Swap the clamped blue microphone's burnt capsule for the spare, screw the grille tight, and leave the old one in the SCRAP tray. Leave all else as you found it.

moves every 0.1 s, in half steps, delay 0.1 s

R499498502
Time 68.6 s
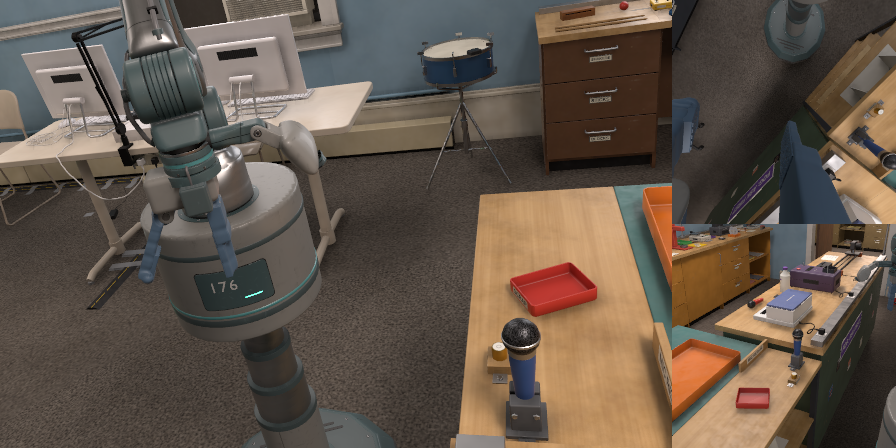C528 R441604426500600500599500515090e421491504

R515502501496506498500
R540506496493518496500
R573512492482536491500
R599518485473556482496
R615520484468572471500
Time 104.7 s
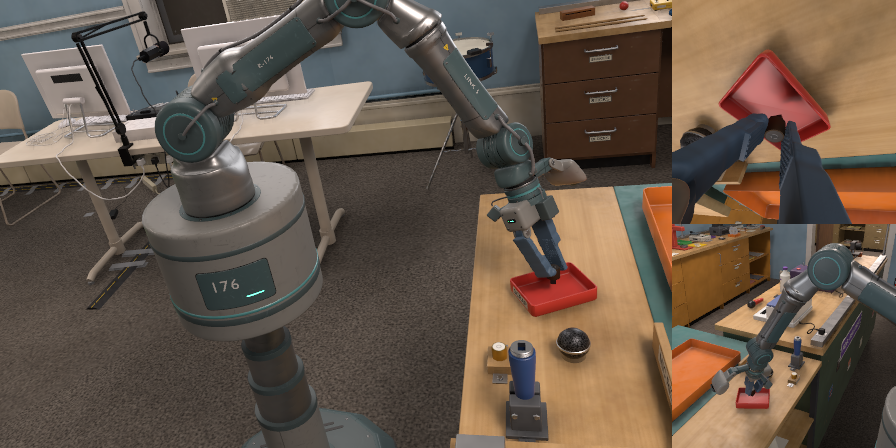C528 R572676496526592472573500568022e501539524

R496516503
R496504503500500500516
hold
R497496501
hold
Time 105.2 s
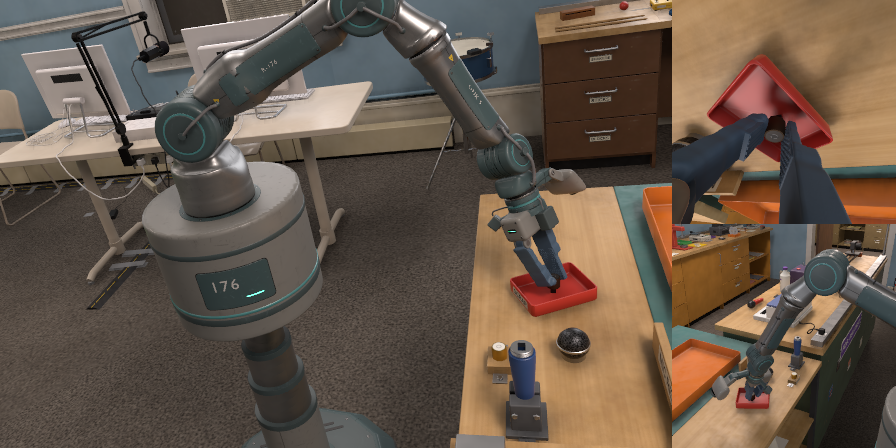C528 R572681496527592472573500568024e503542524

hold
hold
hold
hold
hold
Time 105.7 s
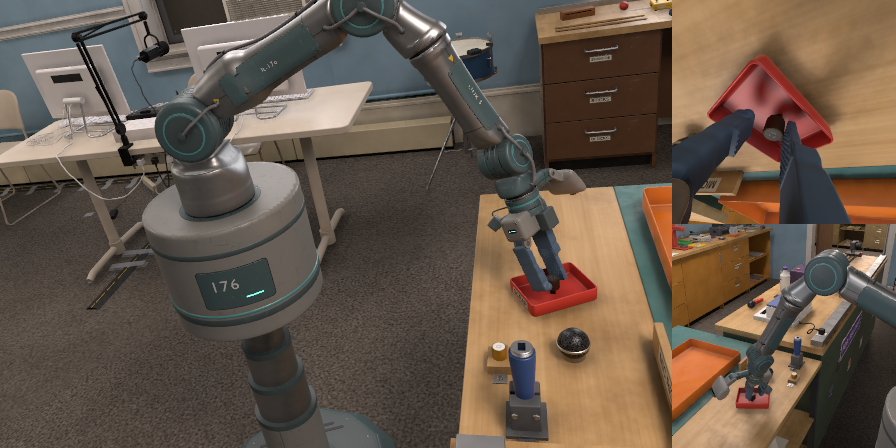C528 R572681496527592472573500568038e503542524

hold
R499476502
R499452502
R495420497498496499500
R485402490496492503500
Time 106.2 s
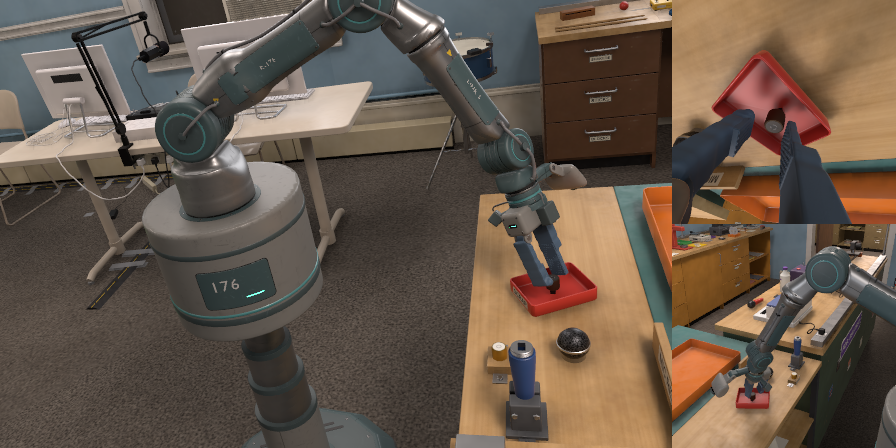C528 R573676496527592472573500568038e501539524

R473390473496486504500
R459398457494478508500
R441424435493472510500
R429454422492470512500
R426482420497470514500
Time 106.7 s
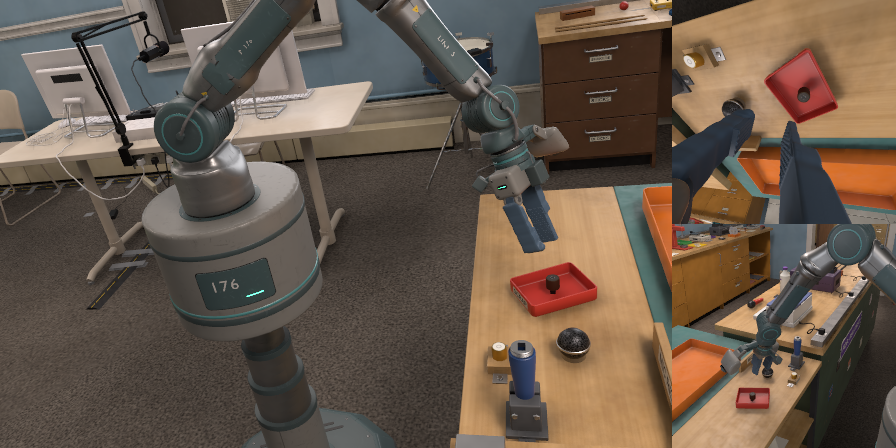C528 R565653488527592472561506579038e488520521

R429494427504472518500
R432502430512474521500
R433510433518474522500
R433518437524474523503
R436544444528474525500
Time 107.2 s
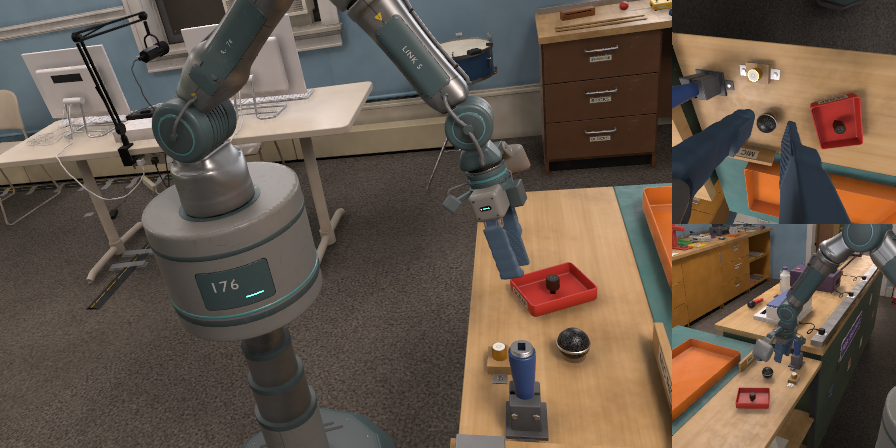C528 R547652468518597484539508592038e480517506

R444570452529476523500
R459582466522484518500
R475570483514494512500
R488542496
hold
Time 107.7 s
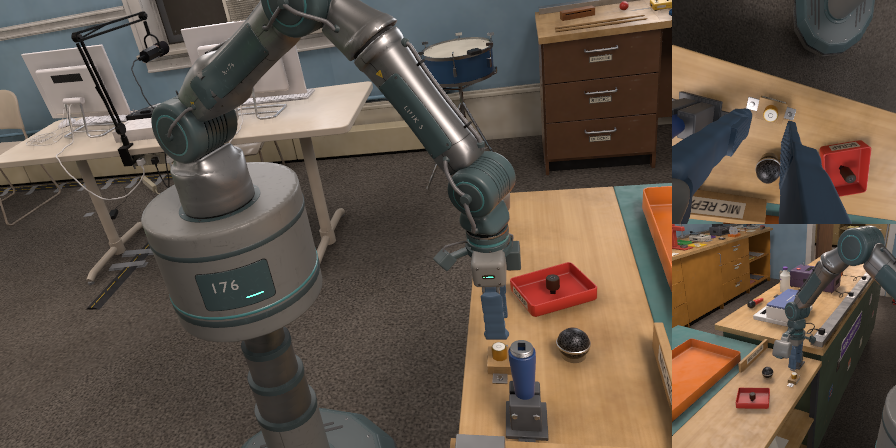C528 R535668457502600507523493597041e482532490

hold
R497496501500500500500
hold
hold
R499514502
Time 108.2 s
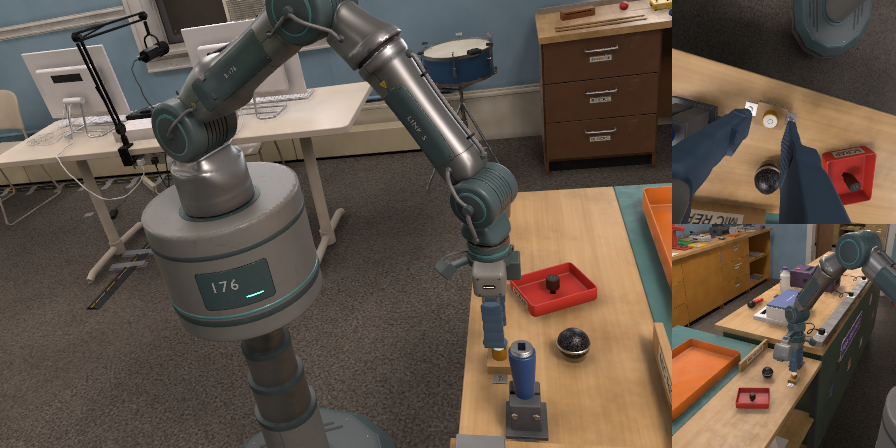C528 R535670457501600508523492597041e483534489

R500532500
R500540500
R499536497498500499491
R497530496
R496526496500500500489
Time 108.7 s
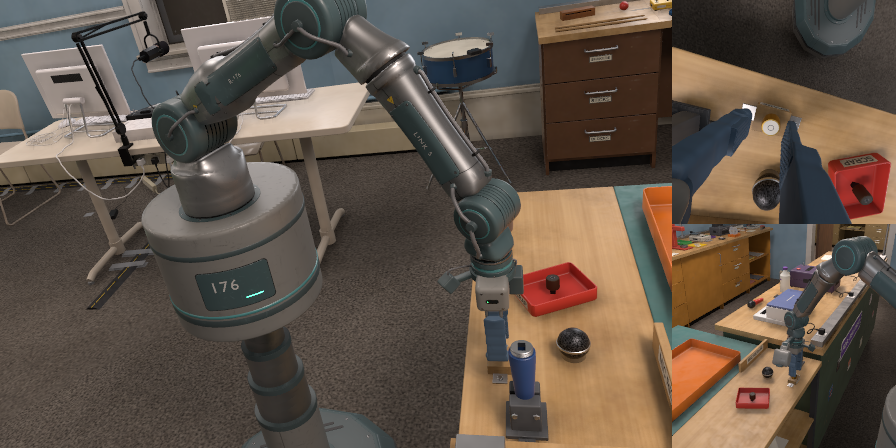C528 R535678456501600507523493597039e486539487

R496514496
R497504496
R498496499
R497496501498500499472
hold
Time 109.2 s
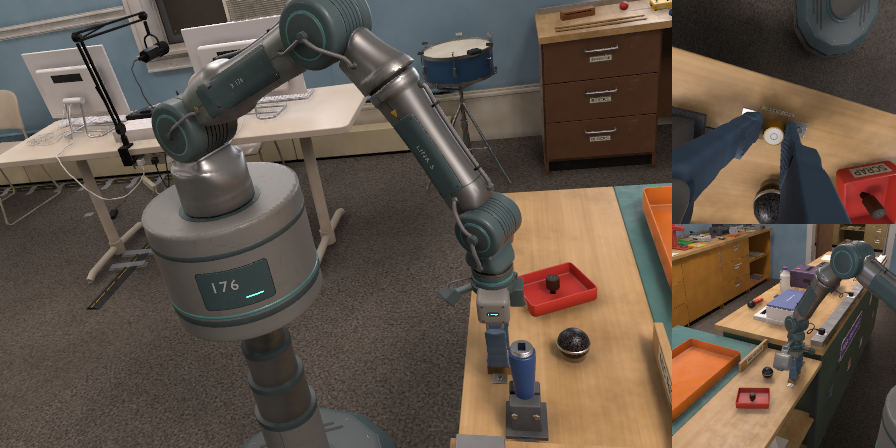C528 R535682455501600507523492597028e487543485

hold
hold
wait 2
R499484502
R497470501
R497450501
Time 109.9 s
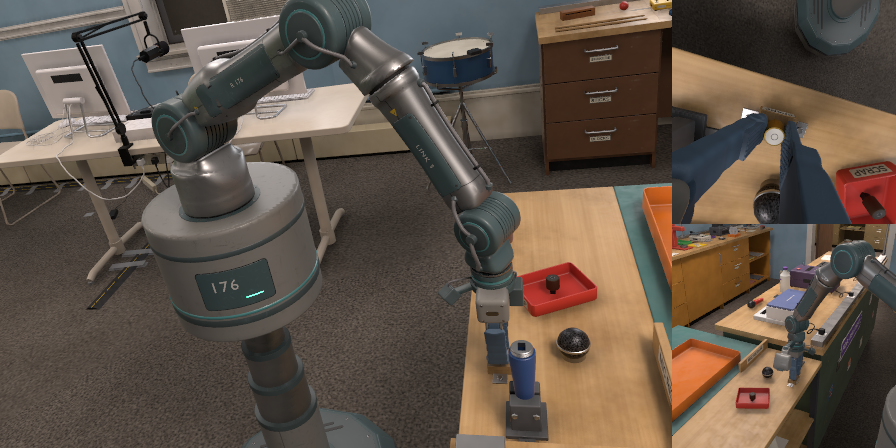C528 R535681455502600507523493597022e486542486

R497434501
R499408497
R499390488
R500382473
R500388455
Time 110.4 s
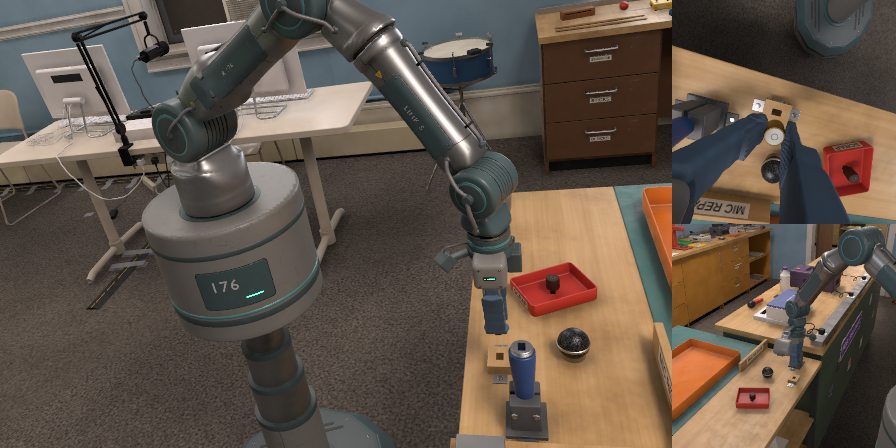C528 R535662454502600506523493597022e480529489

R502398438502500501500
R504410424
R505430409
R504452402
R504478412
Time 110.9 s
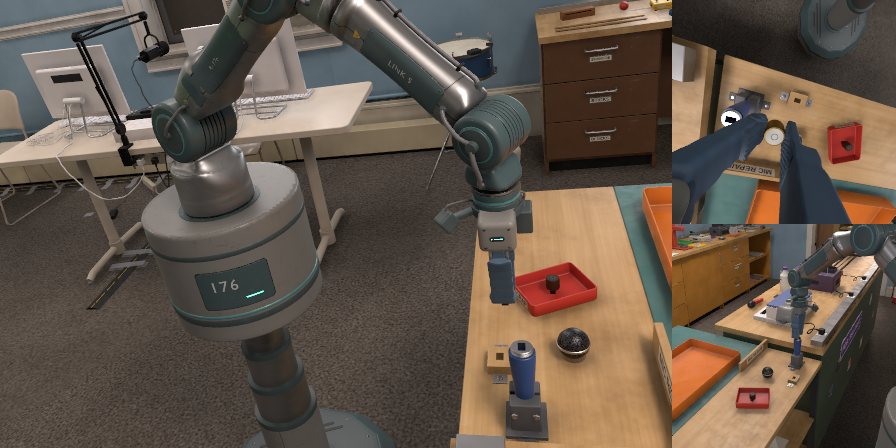C528 R536638437502600508524492597022e473525486

R502492434
R499500466
R498498490
hold
hold
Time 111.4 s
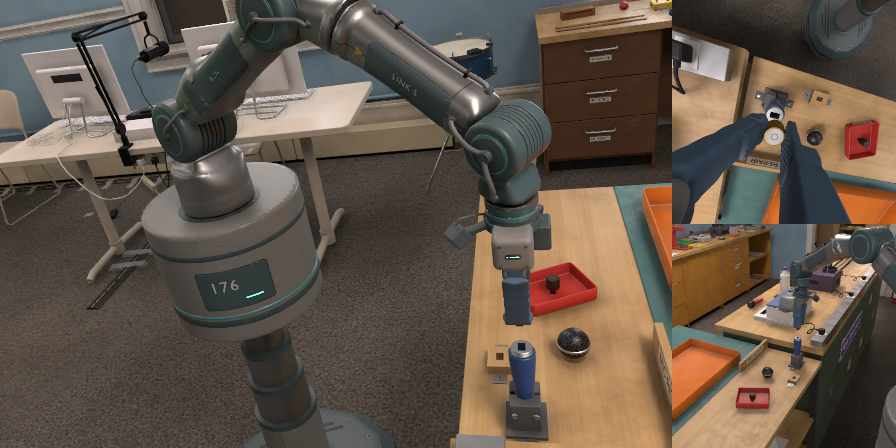C528 R536636423501600508524492597022e474532479

hold
R497498501
R497508501
R497526501
R496540503
